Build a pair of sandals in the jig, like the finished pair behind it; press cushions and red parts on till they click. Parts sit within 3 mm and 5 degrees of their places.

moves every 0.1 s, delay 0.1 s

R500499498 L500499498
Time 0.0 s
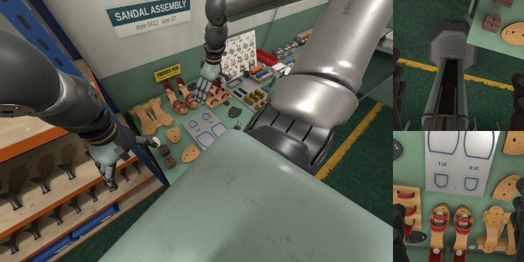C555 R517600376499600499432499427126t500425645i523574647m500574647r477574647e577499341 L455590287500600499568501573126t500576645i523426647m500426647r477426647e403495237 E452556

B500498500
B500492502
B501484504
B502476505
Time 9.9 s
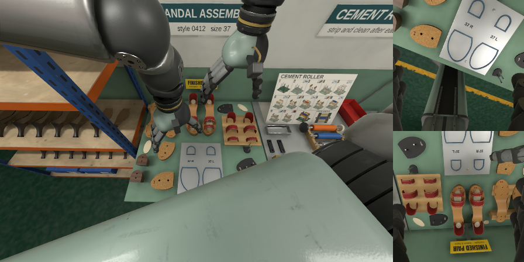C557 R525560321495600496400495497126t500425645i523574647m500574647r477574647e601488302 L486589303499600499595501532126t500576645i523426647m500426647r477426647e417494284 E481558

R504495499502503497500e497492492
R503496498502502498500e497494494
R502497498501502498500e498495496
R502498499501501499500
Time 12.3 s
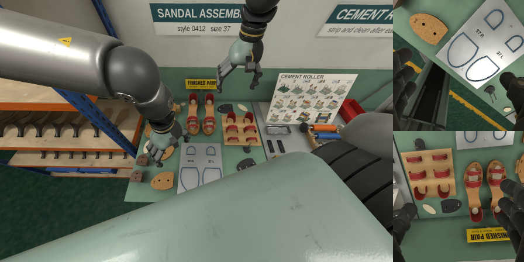C557 R536575349500600499400500503096t500440646i523554647m500554647r477554647e598492309 L479606298499600499578501563104t500561646i523440647m500440647r477440647e411505289 E481558

R513528544t500508499i500494500m500494500r500494500e487510519 L487530490500482500500t500501500i500499500m500499500r500499500
R513528544t500509499i500494500m500494500r500494500e488518523 L487530489500482501500t500493500i500504500m500504500r500504500
R513529544t500510500i500495500m500495500r500495500e489524525 L487530489500482500500t500499500i500501500m500501500r500501500
R514529543t500510500e488526525 L487530490501482500500t500496500
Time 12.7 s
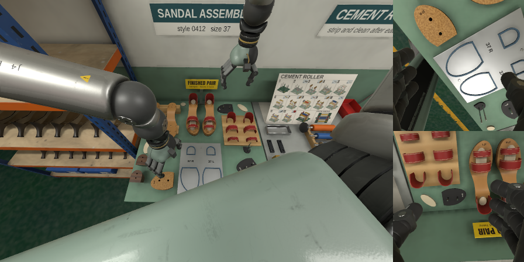C557 R542588369500600499400500503079t500448645i523545646m500545646r477545646e594498318 L474619294499600499557501582103t500562645i523442647m500442647r477442647e408515293 E481558

R514529543i500494500m500494500r500494500e486527525 L487531490501482500500t500500499i500499500m500499500r500499500
R512529542t500498500i500499500m500499500r500499500e483528525 L488530490500482500500
R512530542t500499500e479528525 L487531489500482500500
R512531541t500501500i500501500m500501500r500501500e477531524 L487531490500482500500
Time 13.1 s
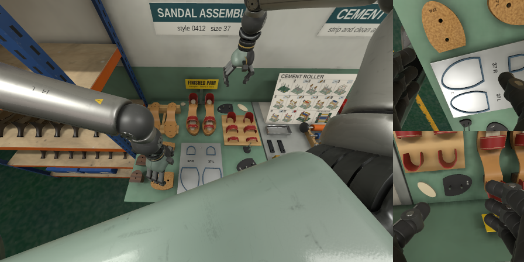C557 R548601388499600499400500503066t500456645i523539646m500539646r477539646e589509328 L469633291499600499533501594099t500559645i523443647m500443647r477443647e405525295 E481558

R511531537t500504500i500501500m500501500r500501500e475533523 L488530491500483500500e494523502
R509531528e478531519 L489530491500484500500
R505527517501500500500t500502500e484528514 L490528492501486500500
R502525506 L491525491501488501500
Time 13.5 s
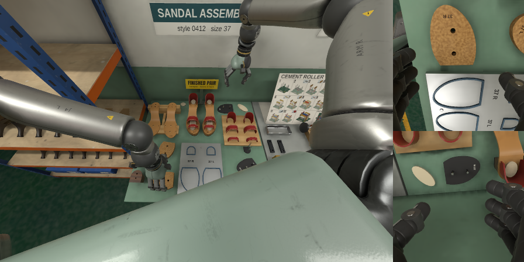C557 R553615404499600499400499503066t500456645i523540646m500540646r477540646e580522337 L464646287500600499507501600099t500559645i523443647m500443647r477443647e402536295 E481558

R500524500 L492522492500489501500
R499523498 L494519495500492500500
R499523498e497521505 L496515496500495500500
R499523498 L497508497500497500500
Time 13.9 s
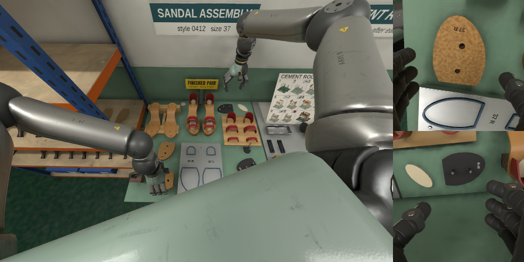C557 R554626406499600499400499503066t500457645i523540646m500540646r477540646e579530339 L461656285499600499491501600099t500559645i523443647m500443647r477443647e400545295 E481558

R500524498 L499502499
R500523499
R499523498
R499523498e494522503
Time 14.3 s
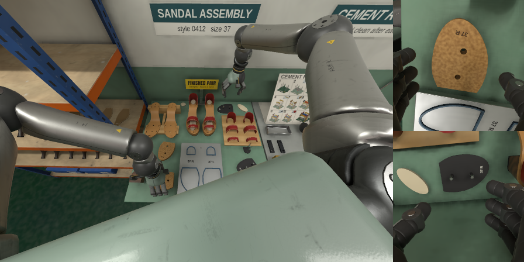C557 R554637406499600499400499504066t500457645i523540646m500540646r477540646e579538341 L460659284499600499489501599099t500559645i523443647m500443647r477443647e400547295 E481558

R500523498
R500523498
R499523498
R499524498
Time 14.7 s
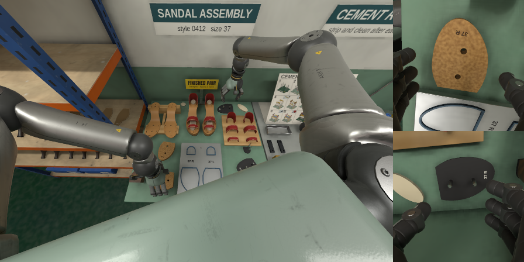C557 R554648406499600499400499504066t500457645i523540646m500540646r477540646e577545341 L460659284499600499489501599099t500559645i523443647m500443647r477443647e400547295 E481558

R500521498
R500512498
hold
R499498498
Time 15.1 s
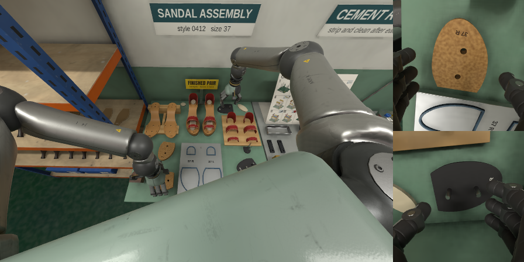C557 R554657406499600499400499504066t500457645i523540646m500540646r477540646e575551342 L460659284499600499489501599099t500559645i523443647m500443647r477443647e400547295 E481558

hold
R499498498500500499500
hold
hold
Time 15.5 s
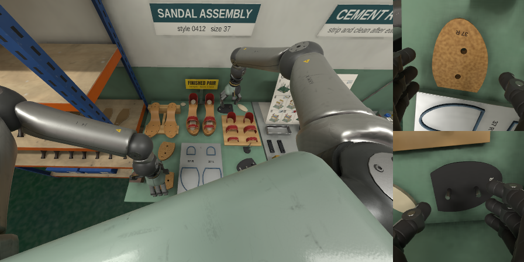C557 R554657406500600500400500504066t500457645i523540646m500540646r477540646e575551342 L460659284499600499489501599099t500559645i523443647m500443647r477443647e400547295 E481558

R500499498
L500499498
hold
hold
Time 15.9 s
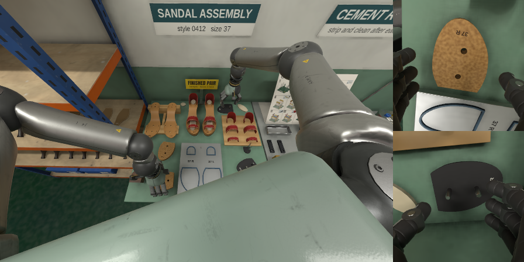C557 R554657406500600499400500504066t500457645i523540646m500540646r477540646e575551342 L460659284499600499489501599099t500559645i523443647m500443647r477443647e400547295 E481558

hold
R496506498501500501500
R493513498501500502500
R495517499
R497516499501500501500
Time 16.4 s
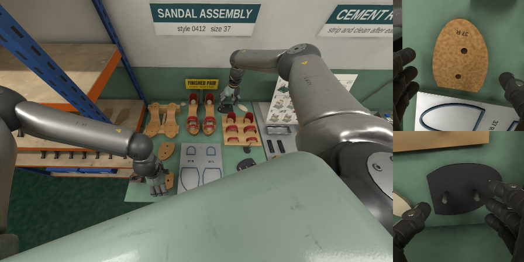C557 R552660406498600500400498504066t500457645i523540646m500540646r477540646e574553342 L460659284499600499489501599099t500559645i523443647m500443647r477443647e400547295 E481558

R498514498
R500510498
R500504499
hold
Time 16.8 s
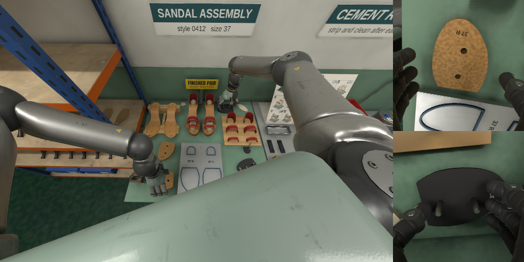C557 R552666406498600501400498504066t500457645i523540646m500540646r477540646e573558342 L460659284499600499489501599099t500559645i523443647m500443647r477443647e400547295 E481558

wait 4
R500498498
hold
hold
hold
R499499498t500503500i500496500m500496500r500496500 L496496497
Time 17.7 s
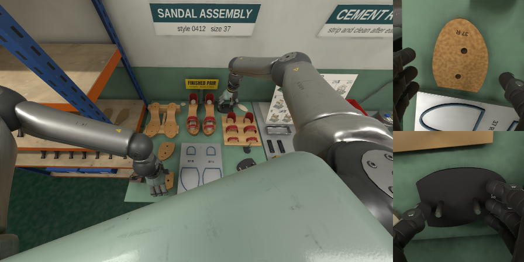C557 R552667407497600501400497504066t500457645i523540646m500540646r477540646e572558342 L460659284499600499489501599099t500559645i523443647m500443647r477443647e400547295 E481558

R499500498t500507500i500493500m500493500r500493500 L492492494
Rt500510500i500490500m500490500r500490500 L487491492501500499500
R500499498t500510500i500495500m500495500r500495500 L484492490
Rt500505500i500495500m500495500r500495500 L482494489
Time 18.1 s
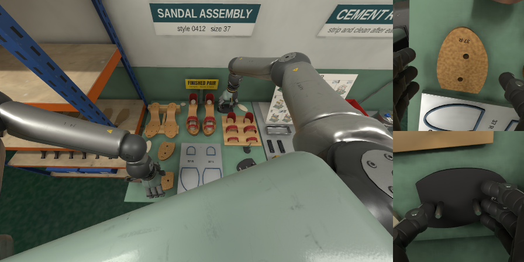C557 R552667406498600501400498504053t500463645i523533646m500533646r477533646e572558342 L456656282500600500489500599099t500559645i523443647m500443647r477443647e396545292 E481558

Ri500499500m500499500r500499500 L483497490
Rt500502499i500498500m500497500r500498500 L486500492
Rt500506499i500498500m500496500r500498500 L490503493e487506489
Rt500508498i500496499m500495499r500496499 L494502495e491506493
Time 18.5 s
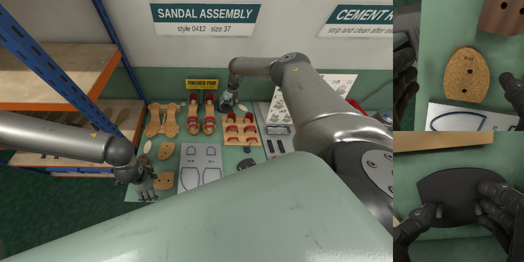C557 R552667407498600501400498504049t500466645i523531647m500533647r477531647e572558342 L450655279500600500489500599099t500559645i523443647m500443647r477443647e388544287 E481558

Le496503498
R499498498t500508498i500496499m500492498r500496499
R500495498t500507499m500491499
R499484497500499500500
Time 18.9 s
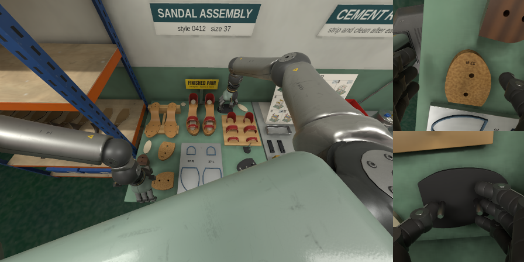C557 R552667406498600501400498504047t500468644i523527646m500533646r477527646e572558342 L449655278500600500489500599099t500559645i523443647m500443647r477443647e386545285 E481558

R498475494500498500500t500507499i500498500m500491499r500498500
R494465487500496500500
R488460478500493500500t500505499m500492499e520469496
R483462469500489500500t500504500i500501501m500493499r500501501
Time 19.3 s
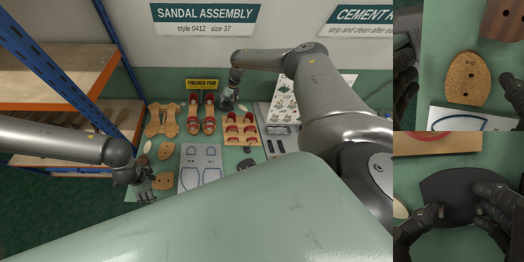C557 R550655403497600501400497499046t500469644i523525645m500533647r477525645e578551341 L449655278500600500489500599099t500559645i523443647m500443647r477443647e386545285 E481558

R479469462500486500500t500502500m500494499
R477478458500484500500i500502501r500502501
R475482455500483500500t500501500m500495499 L500500499
R474487454500483500500i500501500r500501500
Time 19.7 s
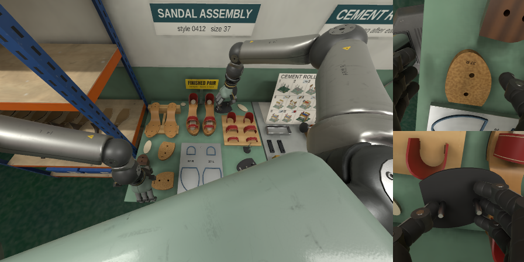C557 R541644387497600502403498477046t500469645i523527646m500532647r477527646e589540338 L449655278500600500489500599099t500559645i523443647m500443647r477443647e386545285 E481558

R474490453499483500500t500501500i500501500r500501500
R474494453499482500500m500496500e498492500
R474495453500482500500t500501500i500501500r500501500
R474497453500482500500
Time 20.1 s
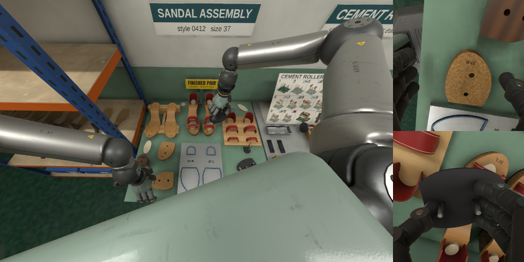C557 R530640367497600501412498452046t500468645i523527647m500532647r477527647e592537336 L449655278500600500489500599099t500559645i523443647m500443647r477443647e386545285 E481558

R474499452500483500500
R474501453500483500500
R473502453500482500500m500497499
R474503453500482500500e474499509
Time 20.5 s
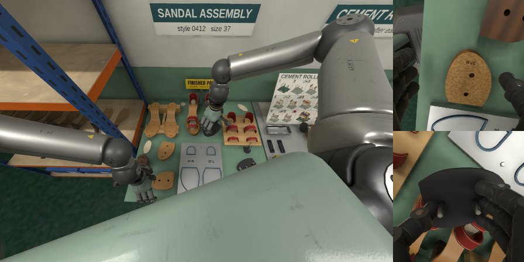C557 R519640347498600501428499431047t500467645i523528647m500532647r477528647e587536338 L449655278500600500489500599099t500559645i523443647m500443647r477443647e386545285 E481558

R474504453500482500500e470499510
R475504454500483500500e465503509
R474506453500483500500m500496499e460506509
R475508454500483500500t500502499e459509508
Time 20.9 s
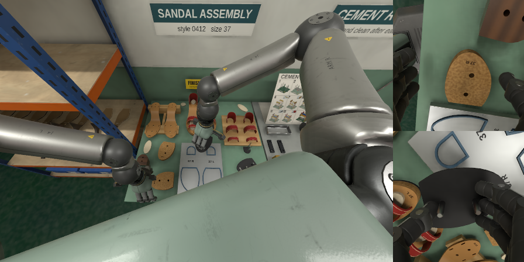C557 R508642327498600501449500414047t500467645i523528647m500532647r477528647e574536342 L449655278500600500489500599099t500559645i523443647m500443647r477443647e386545285 E481558

R475508454500483500500e454508506
R475510453500483500500
R475511455500483501500t500505500i500499500m500495500r500499500
R476513455500483501500t500507499i500498499m500494499r500498499
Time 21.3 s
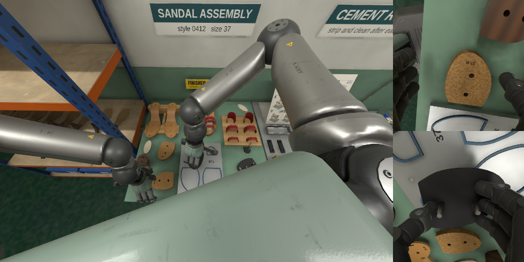C557 R497647307498600501472500404046t500467645i523528647m500531647r477528647e554540344 L449656278500600500489500599099t500559645i523443647m500443647r477443647e387545285 E481558

R479514459500485500500
R484514468500488500500t500505499
R490513479500492500500t500503499m500495499
R496508489500496500500i500501500r500501500
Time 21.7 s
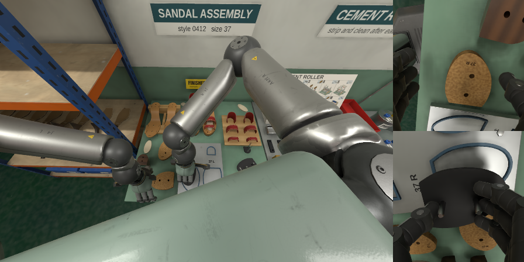C557 R489653292498600501493500400045t500469645i523526646m500532647r477526646e533548342 L449656279500600500489500599099t500559645i523443647m500443647r477443647e387545286 E481558

Rt500502500i500501501r500501501
Rt500501500m500496499
Ri500501501r500501501
hold
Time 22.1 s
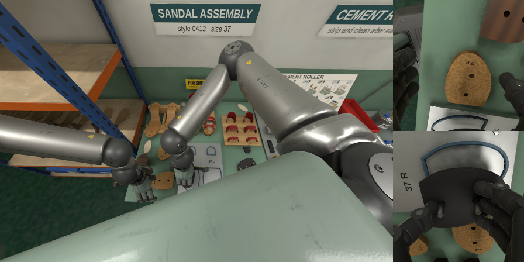C557 R488655290498600501495500400046t500468645i523527646m500531647r477527646e530550341 L449656279500600500489500599099t500559645i523443647m500443647r477443647e387545286 E481558

hold
hold
R502500500
hold
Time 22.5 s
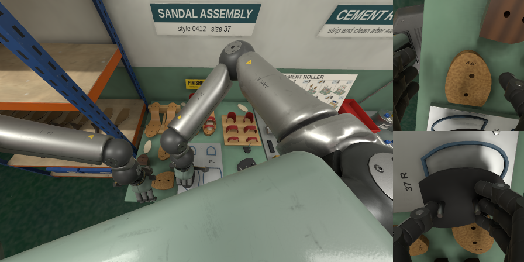C557 R488655290498600500495500400046t500467645i523528647m500531647r477528647e530550341 L449656279500600500489500599099t500559645i523443647m500443647r477443647e387545286 E481558

L502499500
hold
hold
R505499497500499499500 L507497502
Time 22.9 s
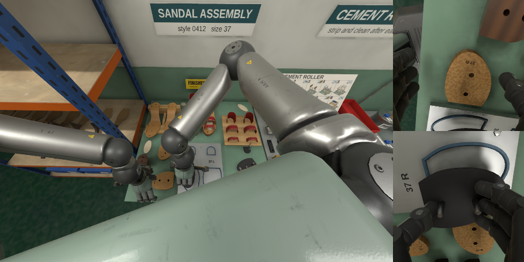C557 R488655291498600500495500400046t500467645i523528647m500531647r477528647e530550341 L449656279500600500489500599099t500559645i523443647m500443647r477443647e387545286 E481558

R509499495499498499500m500497500 L514495506
R511499495498498498500e504496502 L521499510
R510500496498499498500 L525505513500500501500
R506499497 L522509510
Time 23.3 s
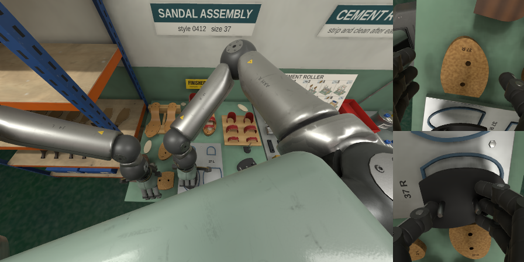C557 R492655289500600499497499400047t500467645i523528647m500532647r477528647e531550341 L456655282500600500489500599099t500559645i523443647m500443647r477443647e392545290 E481558

L514510506
L506506502
L501502499
L500500499
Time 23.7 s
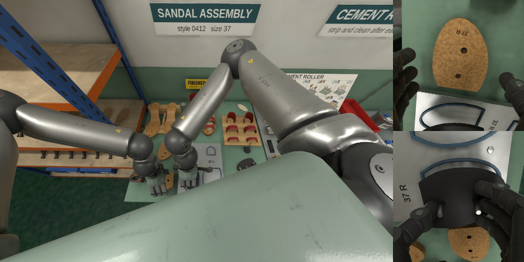C557 R493655288500600498497498400047t500467645i523528647m500532647r477528647e531549341 L461659284499600500489500599099t500559645i523443647m500443647r477443647e399549294 E481558

hold
R501501500
R501506500
R501511500499500500500
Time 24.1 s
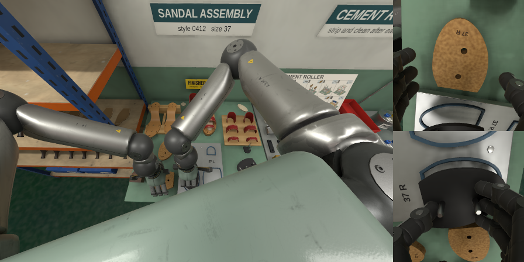C557 R493655289500600498497498400047t500467645i523528647m500532647r477528647e531549341 L461659285499600500489500599099t500559645i523443647m500443647r477443647e399549295 E481558

R501514499
R501514500
R501510499
R500506499500500500500
